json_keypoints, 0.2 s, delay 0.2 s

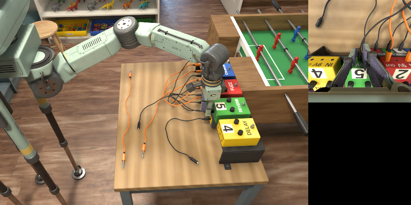R 835 -124 118, 6 -1 -100, 3 100 -1, 16. Base. Camera 583 -745 843, 5 68 -73, 100 -8 0
{"arm": {"points": [828.1, -123.3, 237.4, 834.3, -142.3, 117.7, 835.3, -106.3, 117.5]}, "base": [0.0, 0.0, 0.000]}

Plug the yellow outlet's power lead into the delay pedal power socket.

{"arm": {"points": [817.7, -130.2, 262.4, 823.6, -149.5, 142.7, 824.6, -112.7, 142.5]}, "base": [-0.1, 0.0, 0.000]}
